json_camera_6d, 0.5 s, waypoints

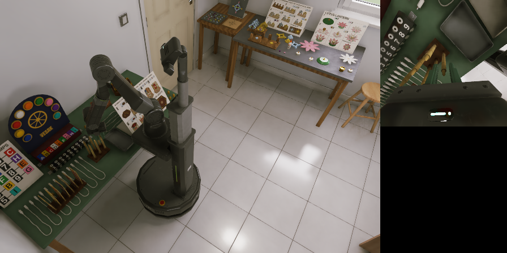R -576 71 1624, -1 62 78, 96 -21 18, 27. Base. Camera 1469, 1 -62 -78
{"arm": {"position": [-0.576, 0.071, 1.624], "rotation": [-0.274, -0.755, 0.596, 0.962, -0.210, 0.177], "gripper": 0.027}, "base": [0.000, 0.000, 0.000]}

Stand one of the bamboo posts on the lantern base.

{"arm": {"position": [-0.575, 0.073, 1.628], "rotation": [-0.274, -0.755, 0.596, 0.962, -0.209, 0.177], "gripper": 0.000}, "base": [0.000, 0.000, 0.000]}
